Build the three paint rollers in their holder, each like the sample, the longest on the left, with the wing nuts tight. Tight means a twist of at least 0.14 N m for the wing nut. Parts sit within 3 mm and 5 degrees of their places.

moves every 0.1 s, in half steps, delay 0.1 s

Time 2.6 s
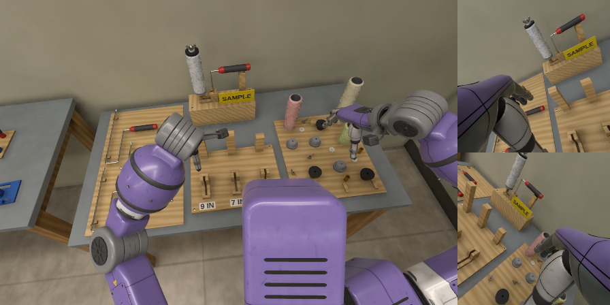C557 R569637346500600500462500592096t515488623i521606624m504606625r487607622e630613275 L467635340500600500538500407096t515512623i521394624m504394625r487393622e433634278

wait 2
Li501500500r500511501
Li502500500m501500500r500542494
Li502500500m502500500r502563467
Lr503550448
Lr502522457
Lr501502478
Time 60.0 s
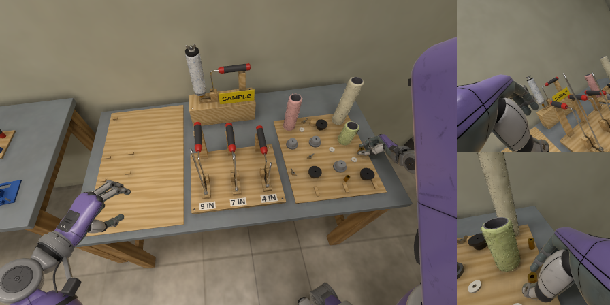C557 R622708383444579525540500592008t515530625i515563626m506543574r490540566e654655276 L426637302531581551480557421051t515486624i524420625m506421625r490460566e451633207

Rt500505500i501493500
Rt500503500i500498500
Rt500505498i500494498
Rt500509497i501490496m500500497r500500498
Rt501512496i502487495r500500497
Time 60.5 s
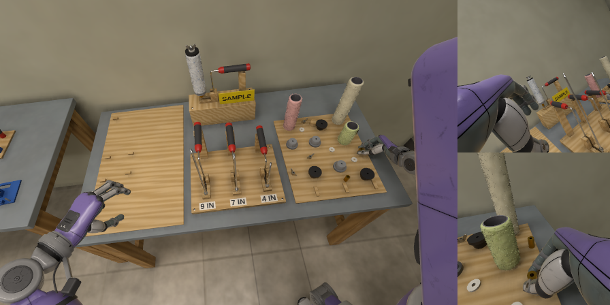C557 R623708383444579525540500592004t515532625i516558626m506543574r490540566e654655276 L426637302531581551480557421051t515486624i524420625m506421625r490460566e451633207

R500498500m500500497r500500497
R500482500t502512496i502489496m500500497r500500497
R498460500t501506498m500500497r500500497
R487430495500498500500i501495498m500500497r500500497
R481424494498496500500t499499502i499503503m500500505r500500505
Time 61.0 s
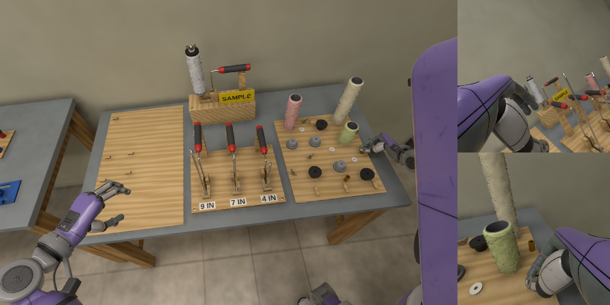C557 R622704383444579525540500592000t516539623i517550623m506544569r490540561e654655276 L426637302531581551480557421051t515486624i524420625m506421625r490460566e451633207

R486454497t499500501i499502502
Rt500502501i500499501
R500500500t500504500
Rt500504500
R500502500t500501500i500499500
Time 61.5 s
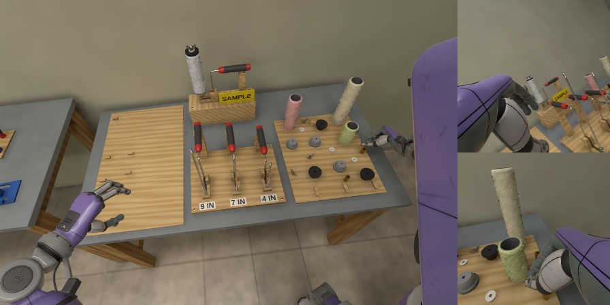C557 R620694382443579523538500592000t515540624i517552626m506543574r490540566e656653275 L426637302531581551480557421051t515486624i524420625m506421625r490460566e451633207

R504506501t500495500i499504500
R506512501t500487500i498516501
R508514500500502500500t500483500i499514500
R510514500i499518500
R510514500i500509499
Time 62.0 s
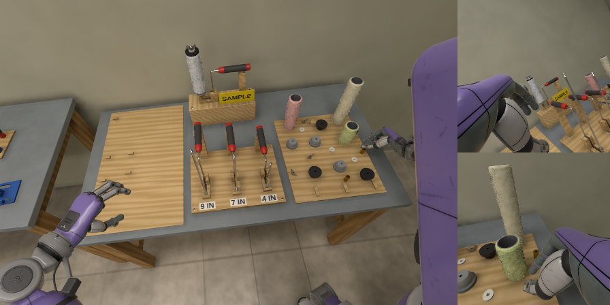C557 R621696382443579524539500592013t515526625i515564626m506544574r490540566e656653275 L426637302531581551480557421051t515486624i524420625m506421625r490460566e451633207

R510516500
R508516500
R508514502
R510514502500502500500
R508514500
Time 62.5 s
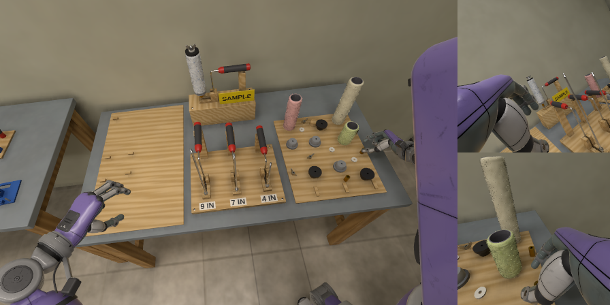C557 R624700382444579524539500592021t515522625i515572626m506544574r490540566e656653275 L426637302531581551480557421051t515486624i524420625m506421625r490460566e451633207

R508514500
R508512500
R504506501
hold
hold
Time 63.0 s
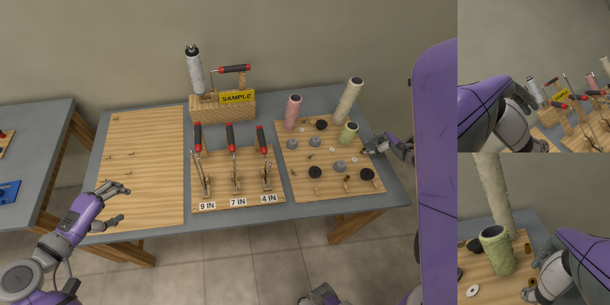C557 R625703382444579524540500592021t515522625i515572626m506544574r490540566e656653275 L426637302531581551480557421051t515486624i524420625m506421625r490460566e451633207

R500502500t500503500i499498500
R502512498502502500500t500507500i499494500
R503522496t500507500i500493500
R501524496t500506500i500493500
R500520500t500505500i501493500
R500514500t500505500i501493500
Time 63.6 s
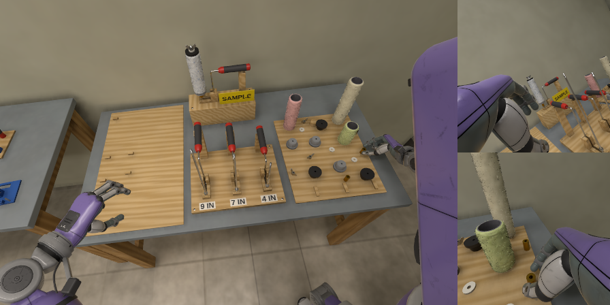C557 R626707382444579525541500591010t515530625i515564626m506543574r490540566e655654275 L426637302531581551480557421051t515486624i524420625m506421625r490460566e451633207

Rt500505500i501493500
Rt500506499i500496499
Rt501504498i501494498
Rt501508497i502490496m500500498r500500498
Rt501512496i502486495m500500497r500500497
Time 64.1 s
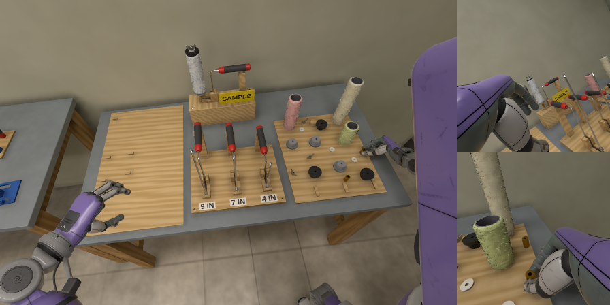C557 R626708382444579525541500591004t515533625i516559626m506544574r490540566e655655275 L426637302531581551480557421051t515486624i524420625m506421625r490460566e451633207

Ri502488496m500500497r500500497
R500496500m500500497r500500497
R500480500m500500497r500500497
R496458499m500500497r500500497
R479430494
